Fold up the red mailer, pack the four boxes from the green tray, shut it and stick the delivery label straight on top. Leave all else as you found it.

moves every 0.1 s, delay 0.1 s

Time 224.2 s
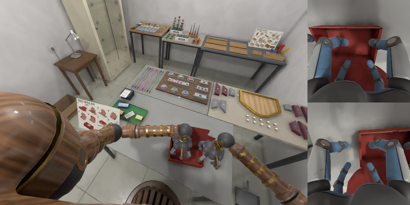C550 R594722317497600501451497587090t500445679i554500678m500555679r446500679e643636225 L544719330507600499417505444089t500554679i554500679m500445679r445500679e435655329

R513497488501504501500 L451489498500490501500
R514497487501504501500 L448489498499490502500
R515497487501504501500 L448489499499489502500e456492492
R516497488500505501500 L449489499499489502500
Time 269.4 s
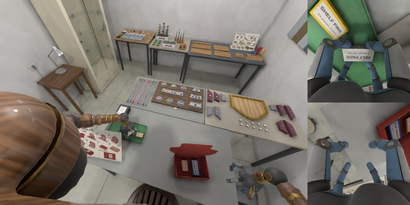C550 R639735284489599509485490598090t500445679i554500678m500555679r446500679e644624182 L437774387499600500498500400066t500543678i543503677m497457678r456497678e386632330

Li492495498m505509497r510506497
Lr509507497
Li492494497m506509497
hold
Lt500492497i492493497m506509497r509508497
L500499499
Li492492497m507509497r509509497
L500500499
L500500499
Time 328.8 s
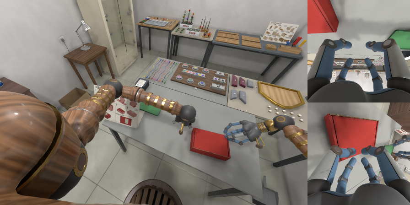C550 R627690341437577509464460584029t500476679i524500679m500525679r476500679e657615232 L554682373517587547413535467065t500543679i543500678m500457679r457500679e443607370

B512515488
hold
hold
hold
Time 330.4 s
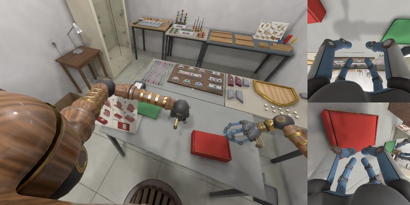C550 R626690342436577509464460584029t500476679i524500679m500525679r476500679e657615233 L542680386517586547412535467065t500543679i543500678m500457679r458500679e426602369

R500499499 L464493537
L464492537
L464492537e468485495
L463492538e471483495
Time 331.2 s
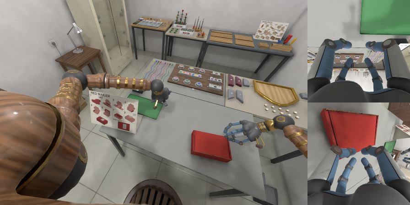C550 R627690342436577509464460584029t500476679i524500679m500525679r476500679e658615233 L511674420517587547412535467065t500543679i543500678m500457679r458500679e398589364

L464493537e482488494
L463492537e484488494
L464493537e487489495
L464494537e490491496
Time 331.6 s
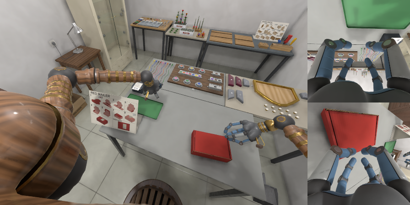C550 R627690342436577509464460584029t500476679i524500679m500525679r476500679e658615233 L495671437517587547412535467065t500543679i543500678m500457679r458500679e390583361

L464496537e493494497
L464501537e496497498
R500499500 L465507536e499502499
L466515534e503509500
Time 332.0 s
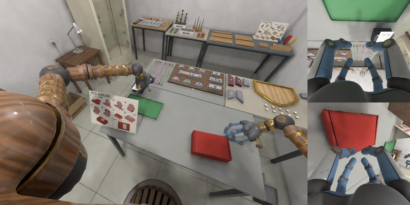C550 R627690342437577509464460584029t500476679i524500679m500525679r476500679e658615233 L480671454517587547412535467065t500543679i543500678m500457679r458500679e387581359

R500499499 L467521533500500500500e506512501
L469526531e510517502
L471530529e513519503
L472531528501500500500e517520505
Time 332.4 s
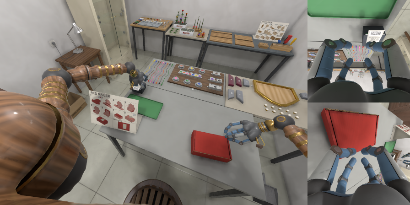C550 R628690342437577509464460584029t500476679i524500679m500525679r476500679e658615233 L467679467517587546412535467065t500543679i543500678m500457679r458500679e389585359

L473530527e520520506
R500499499 L477525522
L484519516
L490511509
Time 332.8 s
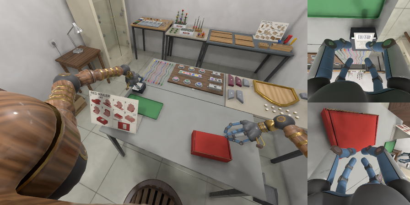C550 R628690342437577509464460584029t500476679i524500679m500525679r476500679e658615233 L455693480518587546412536467065t500543679i543500678m500457679r458500679e396594361

L495506504
hold
hold
hold
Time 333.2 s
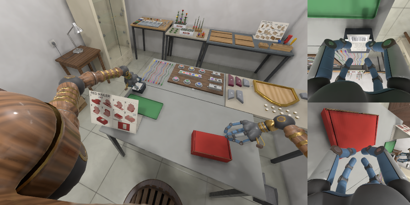C550 R628690342437577509464460584029t500476679i524500679m500525679r476500679e658615233 L453696482518587547412535467065t500543679i543500678m500457679r458500679e398596361

hold
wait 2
R500500500
hold
R500499499
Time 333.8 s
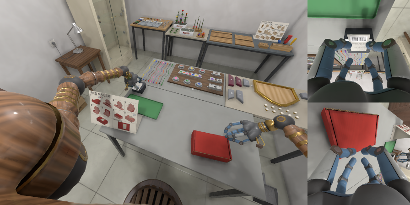C550 R628690342437577509464460584029t500476679i524500679m500525679r476500679e658615233 L453696482517587547412535467065t500543679i543500678m500457679r458500679e398596361

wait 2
L498512492
L496525486
L497528489
L499522497e514513502
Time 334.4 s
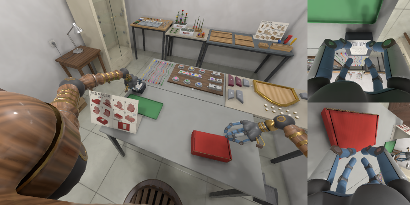C550 R628690342437577509464460584029t500476679i524500679m500525679r476500679e658615233 L451703479517587547412535467065t500543679i543500678m500457679r458500679e397601359

L502514504
L504506508
L504501509
L504498507
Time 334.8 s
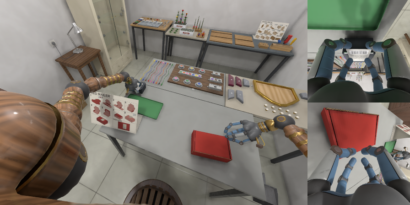C550 R628690342437577509464460584029t500476679i524500679m500525679r476500679e658615233 L453709482518587547412535467065t500543679i543500678m500457679r458500679e404604361

L502497504
hold
hold
L499499498t500497500i498500501m500503500r503500500
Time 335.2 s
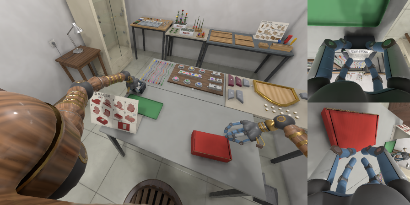C550 R628690342437577509464460584029t500476679i524500679m500525679r476500679e658615233 L453709484517587547412535467065t500543679i543500678m500457679r458500679e405604362

Lt500495500i496500501m500505500r505500500
L499497497t500495500i495500500m500505500r505500500
L499495497t500495500i494500500m500505500r506500500
L499494498t500495500i494500500m500505500r506500500
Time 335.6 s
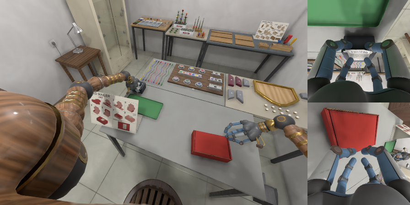C550 R628690342437577509464460584029t500476679i524500679m500525679r476500679e658615233 L453708483517587547412535467057t500538679i540500679m500461679r461500679e405604361

L500494498t500495500i494500500m500505500r506500500
L500494498t500495500i494500500m500505500r506500500
L500494498t500495500i494500500m500505500r506500500
L500494498t500495500i494500500m500505500r506500500
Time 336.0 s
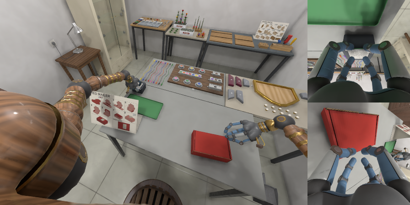C550 R628690342437577509464460584029t500476679i524500679m500525679r476500679e658615233 L453706483517587547412535467044t500531679i532500679m500468679r469500679e403602361

L500495499t500495500i494500500m500505500r506500500
L500495500t500499500i492499499m500506500r506500500
L500494500t500500499i491499498m500506499r506500499
L500494500i489499497m500506499r506500499
